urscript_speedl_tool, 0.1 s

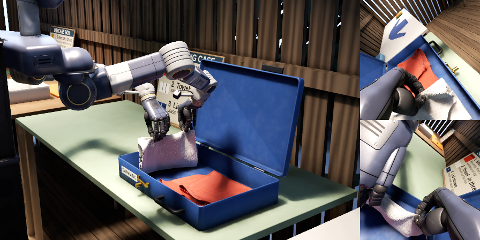R 16 538 1717, -2 100 2, -47 -3 88, 0, tips 16 42 122, 20 58 125, 3 57 124, -13 53 121, -28 55 110. L -103 542 1630, -2 100 3, -60 -3 80, 3, tips 16 -43 122, 20 -61 126, 4 -60 125, -12 -54 122, -28 -56 109. Base. Camera 716, 0 28 96, 100 1 0

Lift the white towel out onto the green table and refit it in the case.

speedl(in_tool([0.002, 0.001, -0.076, 0.00, 0.00, 0.00]), a=5) # right
rq_move(255) # right
set_thumb([0.000, 0.000, 0.000]) # right
set_index([0.000, 0.000, 0.000]) # right
set_middle([0.000, 0.000, 0.000]) # right
set_ring([0.000, 0.000, 0.000]) # right
set_little([0.000, 0.000, 0.000]) # right
speedl(in_tool([0.005, 0.004, -0.079, 0.00, 0.00, 0.00]), a=5) # left
rq_move(255) # left
set_thumb([0.000, 0.000, 0.000]) # left
set_index([0.000, 0.000, 0.000]) # left
set_middle([0.000, 0.000, 0.000]) # left
set_ring([0.000, 0.000, 0.000]) # left
set_little([0.000, 0.000, 0.000]) # left
set_base([0.000, 0.000, 0.00])
